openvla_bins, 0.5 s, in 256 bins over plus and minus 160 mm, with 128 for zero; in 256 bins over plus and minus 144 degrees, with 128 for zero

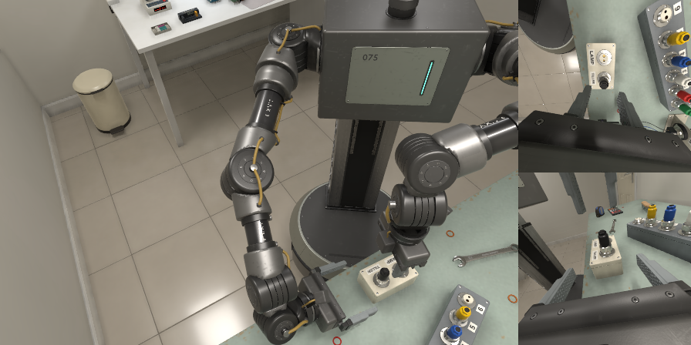R 219 262 826, 90 -19 40, 41 68 -60, 110. L 282 187 770, 7 64 77, 20 75 -64, 47. Base. Camera 885, -8 -63 -77

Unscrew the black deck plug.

146 132 145 128 128 128 230 127 135 135 129 134 135 102 128 128 128
